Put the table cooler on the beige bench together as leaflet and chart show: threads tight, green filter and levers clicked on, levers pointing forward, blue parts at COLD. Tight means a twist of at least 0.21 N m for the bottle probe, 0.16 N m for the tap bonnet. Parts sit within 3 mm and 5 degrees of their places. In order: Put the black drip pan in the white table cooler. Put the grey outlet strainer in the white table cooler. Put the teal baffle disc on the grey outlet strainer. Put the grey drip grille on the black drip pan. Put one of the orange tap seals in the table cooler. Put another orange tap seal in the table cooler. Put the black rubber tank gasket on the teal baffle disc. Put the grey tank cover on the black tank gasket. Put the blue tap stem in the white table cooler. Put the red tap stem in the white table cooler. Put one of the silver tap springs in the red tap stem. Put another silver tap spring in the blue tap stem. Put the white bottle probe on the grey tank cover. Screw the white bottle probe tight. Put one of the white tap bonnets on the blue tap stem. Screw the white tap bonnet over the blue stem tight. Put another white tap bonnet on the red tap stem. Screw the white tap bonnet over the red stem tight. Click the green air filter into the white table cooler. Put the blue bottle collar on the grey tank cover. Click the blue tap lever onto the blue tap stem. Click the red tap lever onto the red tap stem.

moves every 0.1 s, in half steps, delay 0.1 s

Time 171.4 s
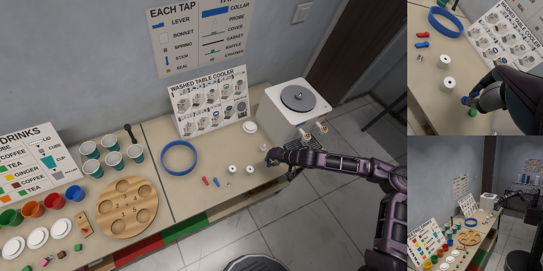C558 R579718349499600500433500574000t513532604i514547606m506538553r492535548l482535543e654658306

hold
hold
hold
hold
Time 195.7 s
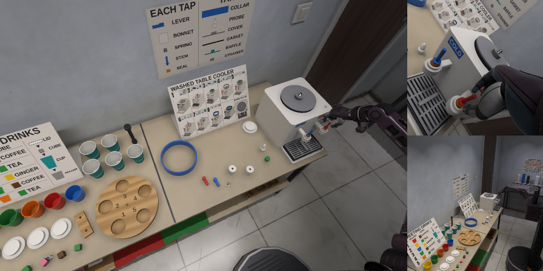C558 R648699390500600507431495572015t513520604i513558605m505537562r492534556l483533550e690663310

R495398496e476456505
R474398485e476450502
R446418472501498498500
R419468458502496497500
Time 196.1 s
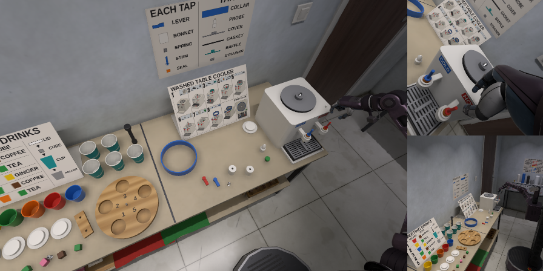C558 R645679388499600507431495572016t513519604i513559605m505537562r492534556l483533550e686655310

R400520449502496494500
R393550446501496496500
R390556443502494497500e487496507
R390556443502494497500
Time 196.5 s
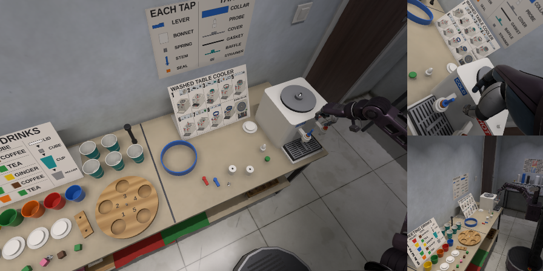C558 R625683379503600508429496570016t513519604i513559605m505537562r492534556l483533550e685653311

R390554443502494497500
R390558443502494497500
R390558443502494497500
R390556443502496497500e433490525
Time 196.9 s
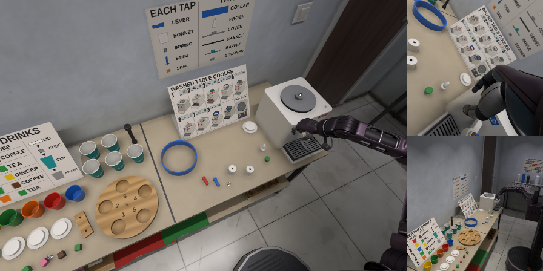C558 R603695368505599511426497567016t513519604i513559605m505537562r492534556l483533550e678652314

R390556443502496497500e421490525
R390554443502496497500e413496524
R391556442502494497500e407506522
R390556443502494497500e400512519
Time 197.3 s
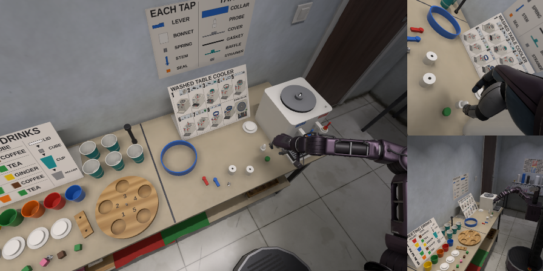C558 R584705358508599512424498565016t513519604i513559605m505537562r492534556l483533550e662650319

R391556445502496497500e395516513
R391554445504496498500e390520506
R392554443505494496500
R391554442504494495500
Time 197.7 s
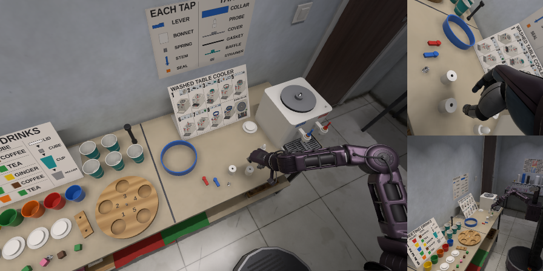C558 R559718346510598514421499562016t513519604i513559605m505537562r492534556l483533550e640653322

R394556444502496497500
R416560456501496498500e411542482
R445560470503498500500e437540484
R474542485503498500500e464526490
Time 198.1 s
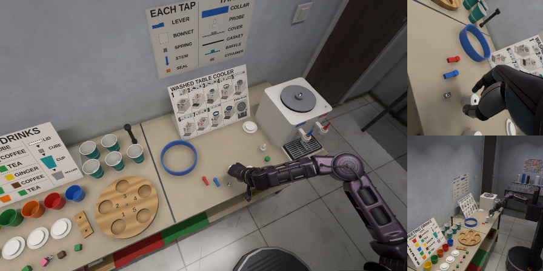C558 R539730336512598516419501559016t513519604i513559605m505537562r492534556l483533550e618661319

R490518493
hold
hold
hold
hold
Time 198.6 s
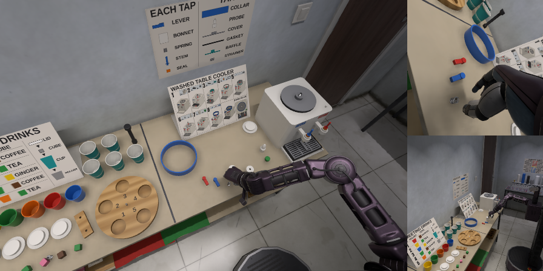C558 R537734335512598517419500559016t513519604i513559605m505537562r492534556l483533550e614665318

hold
R501500498
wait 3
R496520502
R492544507
R494556505
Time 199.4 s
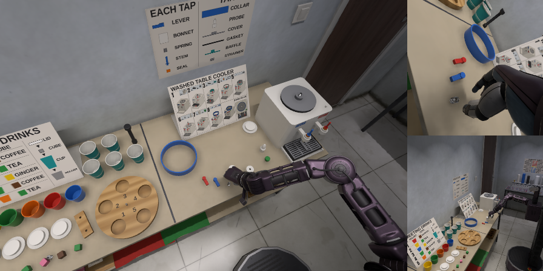C558 R537735335512598517419500559016t513519604i513559605m505537562r492534556l483533550e614666318

R499552502
R501540498e500542503
R500526497e502534504
Re502518501
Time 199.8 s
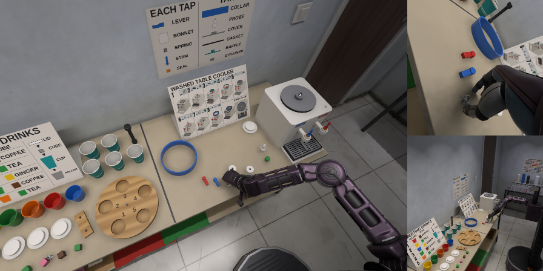C558 R537746336513598517419500559016t513519604i513559605m505537562r492534556l483533550e612674318

R498502499
hold
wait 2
Rt500505500i500496500
hold
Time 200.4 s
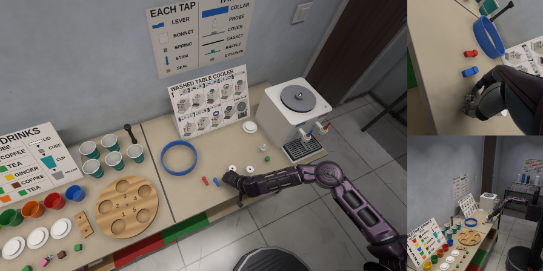C558 R536747336512598517419500559016t513519604i513559605m505537562r492534556l483533550e612676318

Ri500496500
Rt500504500i500496500
Ri500496500
Rt499503500i500496500
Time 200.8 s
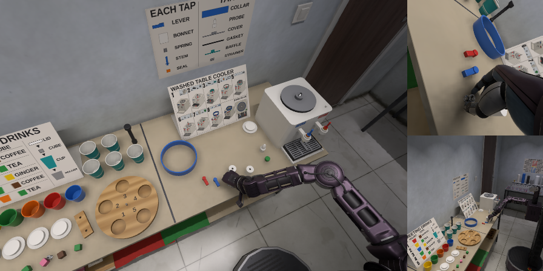C558 R536747336512598517419500559008t513525604i513555605m506537562r492534556l483533550e612676318

Rt499504500i500496500
Ri501495500
Rt500501499i500498499
Rt501505498i501494498m500500498r500500498l500500498
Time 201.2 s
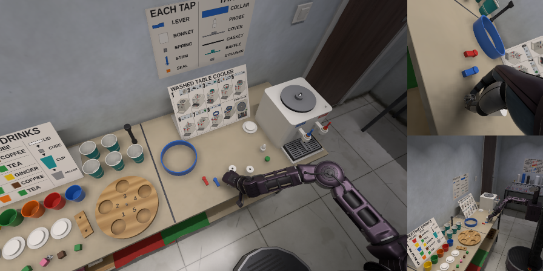C558 R536747336512598517419500559004t512527605i513551606m506537562r492534556l483533550e612676318

Ri501495498m500500497
Rt501507499r500500497l500500498
Rt501506499i501495499m500500497l500500498
Rr500500498
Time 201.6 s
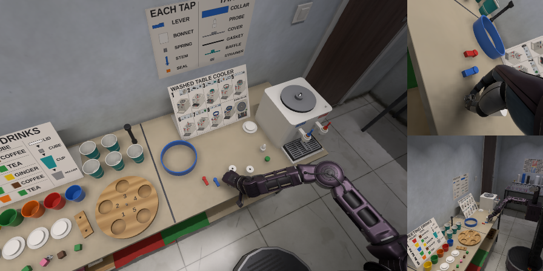C558 R536747336512598517419500559003t512527604i513550605m506537560r492534554l482533549e612676318

Rm500500497r500500498l500500498
hold
R501494498
R501482498m500500499r499501499l500501499
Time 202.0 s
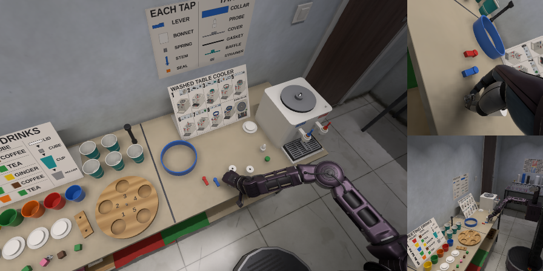C558 R537747336512598517419500559003t513528604i514551606m506537556r492534551l482533546e612676318

R500458497
R500430497
R500406497500502500500
R498386499e512430497
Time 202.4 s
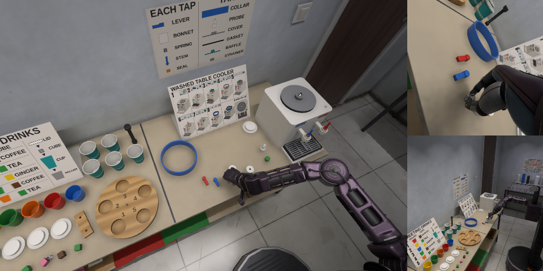C558 R537737336512598517419500559003t513528604i514551606m506537556r491535550l482534545e614672319

R506376502500502500500e516424495
R520374507500504500500e531426496
R542384517e550436500
R567402531500504500500e571446506
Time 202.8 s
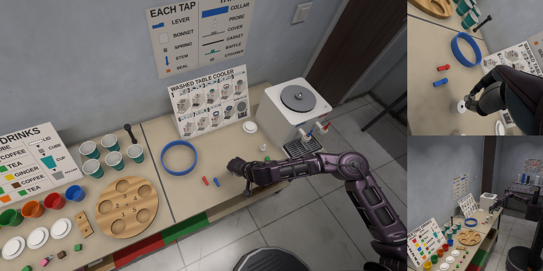C558 R539712337512598517421499561003t513528604i514551606m506537556r491535550l482534545e618657318

R590422541501504498500e588458510
R602440545500504497500e598474510
R609454548498504499500e602482505
R611460552500506500500
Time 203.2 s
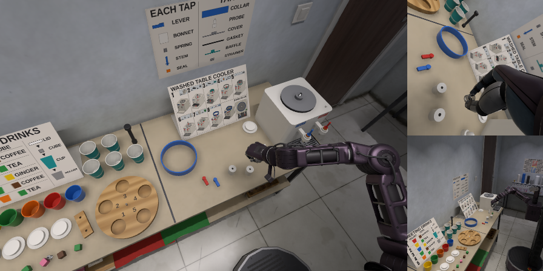C558 R558698346513598516422500563003t513528604i514551606m506537556r491535550l482534545e635648320

R614464552
R612468551500504497500
R611468552498504499500
R611466552500504500500e583506483
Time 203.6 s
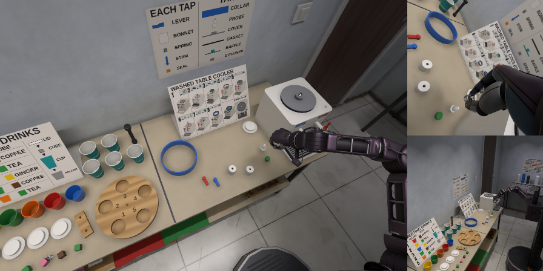C558 R581690357513598516424500565003t513528604i514551606m506537556r491535550l482534545e656648319

R612466551500504500500e580504478
R612466551501506498500
R611468549t502505499i500494498r500500499
R611466552501504498500
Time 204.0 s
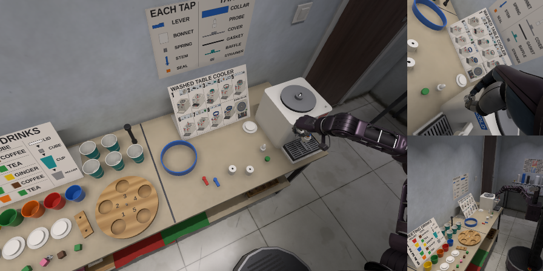C558 R604684368514598516426499568003t513528604i514551606m506537556r491535550l482534545e673649315

R611466552500504500500
R612468551498506499500e537508481
R614470552e528502483
R612474551501504498500
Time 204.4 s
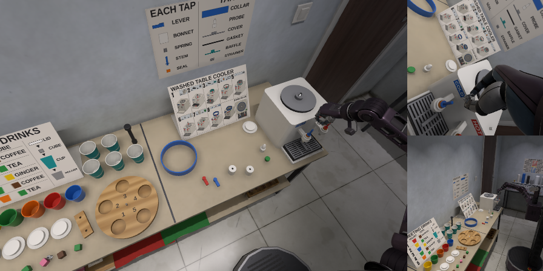C558 R628677379514598514428500570004t514527605i513550605m506537556r491535550l482534545e682652312

R600496546501504498500
R580534536501506498500
R552560524
R523568510
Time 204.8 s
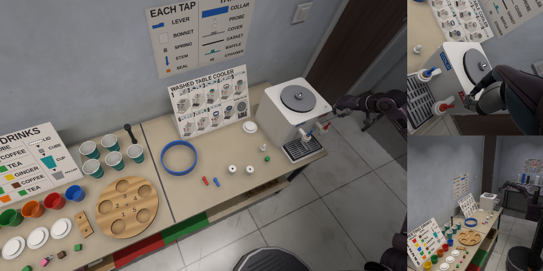C558 R647680388515598514430500572004t514527605i513550605m506537556r491535550l482534545e686655310

R504552501t500506498
R498526496
hold
hold
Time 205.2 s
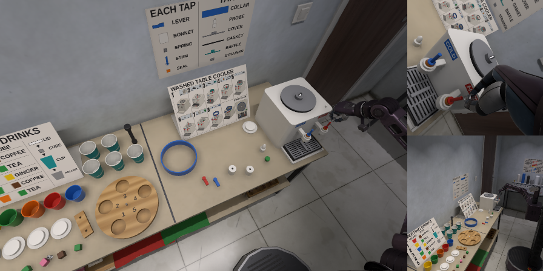C558 R649689389515598515431500572003t514527604i513550605m506537556r491535550l482534545e689660310

hold
hold
R497498498
hold
R497498498
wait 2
R497504498t499506498
R494510498
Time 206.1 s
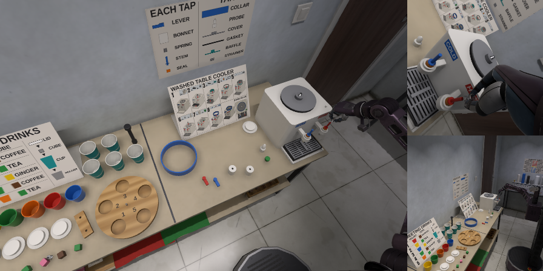C558 R648689389515598515431500572003t514527604i513550605m506537556r491535550l482534545e689660310

R496512499
R497510498501500498500
R500508497
R500510497
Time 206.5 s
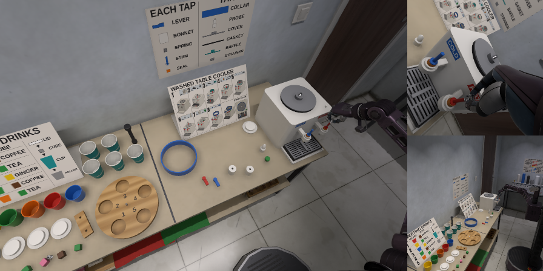C558 R648691389516598515431500572003t512528604i513550605m506537556r491535550l482534545e689661310

R500520497
R497530498e506504495
R498536499
R500534497
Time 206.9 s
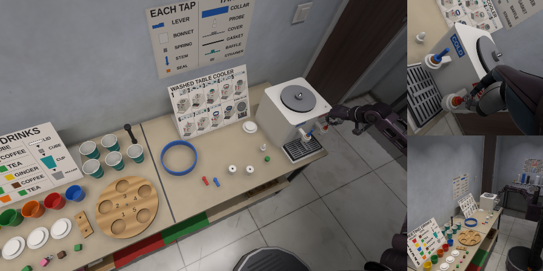C558 R648696389516598515431500572003t512528604i513550605m506537556r491535550l482534545e690662309

R500526497
R500516497
hold
hold
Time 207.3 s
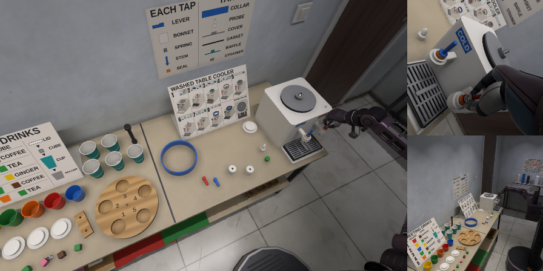C558 R648701389516598515431500572003t512528604i513550605m506537556r491535550l482534545e691663309

hold
Rt500503499i500497499
Rt500499500i500499500
Rt500498500i500502500
Rt500496500i500504500
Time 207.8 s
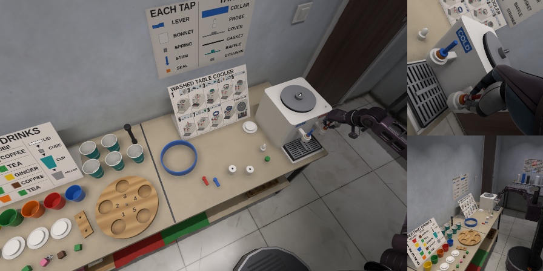C558 R648701389516598515431500572005t512526604i513551606m506537556r491535550l482534545e691664309

Rt500494500i499508500m500500502r500500501l500500501
Rr500499502l500500502
Ri500504500r500498503l500500502
Rm500500502r500499503l500500502
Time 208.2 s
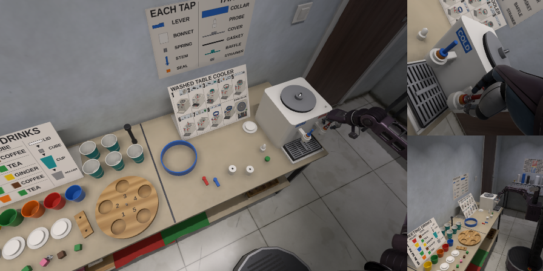C558 R648701389516598515431500572014t512521604i512558606m506537557r491534551l482534546e691664309

hold
Rm500500502r500500502l500500501
Rm500500502l501500501
hold
Rm499500503r500501501
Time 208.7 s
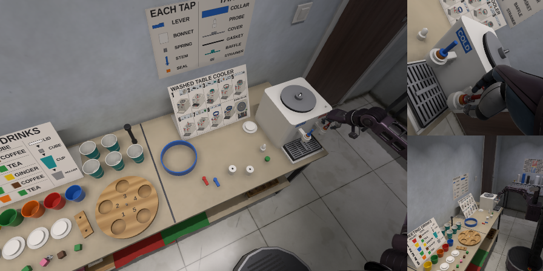C558 R648701389516598515431500572015t512520604i513559605m506537560r491533554l482534548e691664309

R498496499t501499500i500501500l500500501
R498478499m499500503
R498452499m500500503
R497420498m500500501l500499500
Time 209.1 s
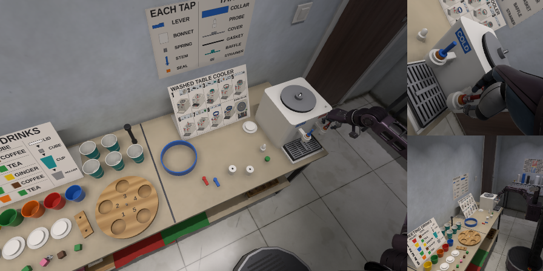C558 R648700389516598515431500572016t513519604i513560606m505536562r492534555l482534549e691663309

R497404498m500500499
R498430496l501499500
R500470497
hold
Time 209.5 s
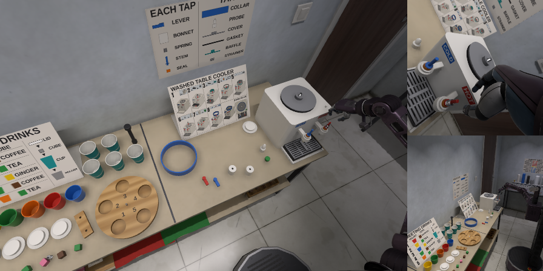C558 R648684389516598515430500572016t513519604i513560606m505536562r492534555l482533550e688658310

R498500499
hold
hold
hold
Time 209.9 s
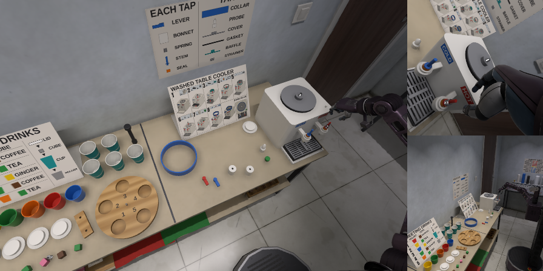C558 R648684389516598515431500572016t513519604i513560606m505536562r492534555l482532550e688658310

B502504504
B506511512
B511519521
B515526529
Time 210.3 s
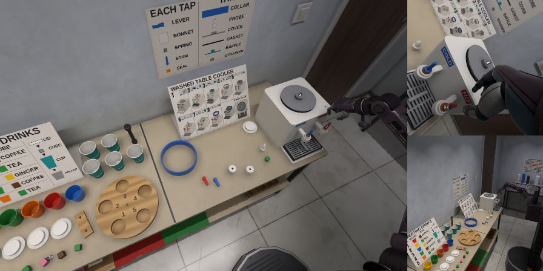C558 R644684389515598515429500571016t513519604i513560606m505536562r492534555l482532550e684658311

B519532536
B522539543
B525545550
B527550556
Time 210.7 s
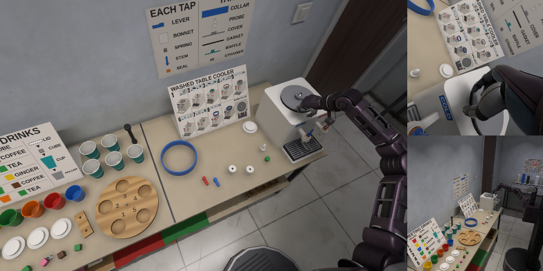C558 R608684393514598517422500563016t513519604i513560606m505536562r492534555l482532550e657658319

B529554560
B530558563
B531560566
B532560566
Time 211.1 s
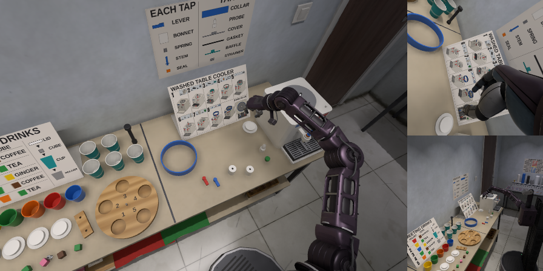C558 R549684389510598519412500548016t513519604i513560606m505536562r492534555l482532550e610658326

B532560566
B532560566
B531558564
B529554559
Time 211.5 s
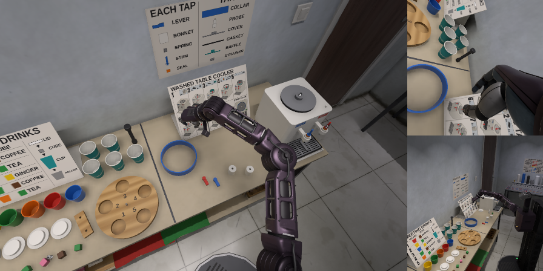C558 R484684373506598521404500529016t513519604i513560606m505536562r492534555l482532550e558658323

B527551556
B524545550
B522540544
B519533537
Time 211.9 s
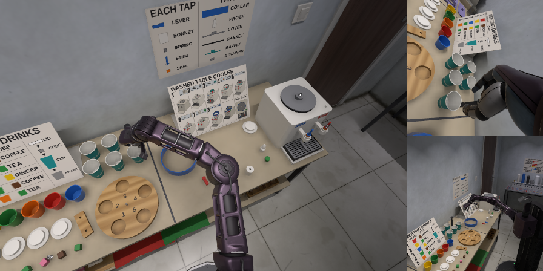C558 R434684348503598522401500512016t513519604i513560606m505536562r492534555l482532550e515658313

B515527530
B511519522
B507511513
hold
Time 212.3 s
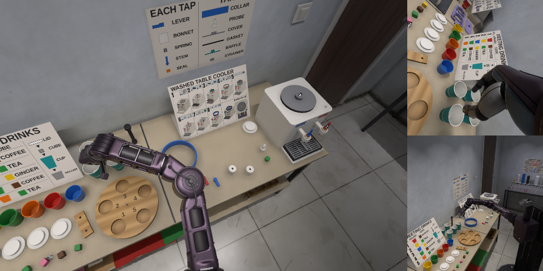C558 R408684331501598522400500502016t513519604i513560606m505536562r492534555l482532550e492658304

hold
hold
hold
hold
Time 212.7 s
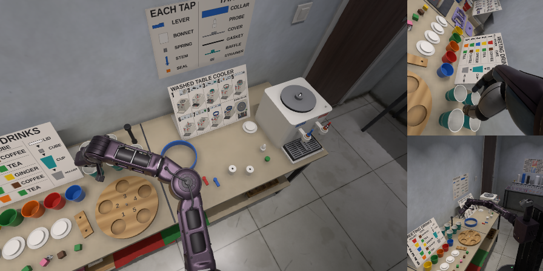C558 R406684330500598522400500502016t513519604i513560606m505536562r492534555l482532550e490658303

hold
hold
R496502492500502500500
R474522462497510500500
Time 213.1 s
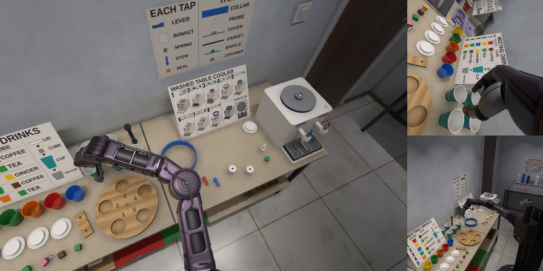C558 R406684330501598522400500502016t513519604i513560606m505536562r492534555l482532550e490658303

R449544428494518501500
R434556409492522504500
R430558407492524504500
R433560406492524504500e443500482
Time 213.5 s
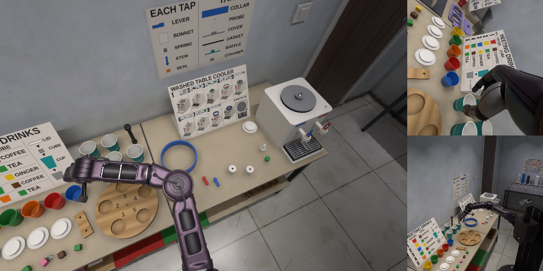C558 R396693316502598518401499514016t513519604i513560606m505536562r492534555l482532550e485659302

R433560406492524504500e435498476
R433558406492524504500
R433558406492524504500
R433558406492524504500
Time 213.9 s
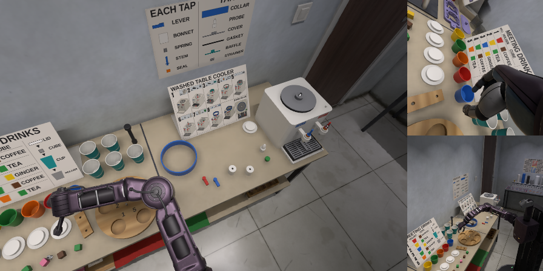C558 R382705298502599512405499531016t513519604i513560606m505536562r492534555l482532550e472659297

R432558408492524504500
R432558408492524504500e415520440
R433558406492524504500
R435556407492524504500
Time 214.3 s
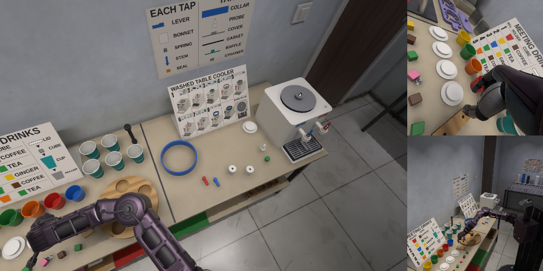C558 R368717279502600505411499546016t513519604i513560606m505536562r492534555l482532550e454663287

R438558413492522504500
R451562432495516504500
R470560454498510503500
R487540477
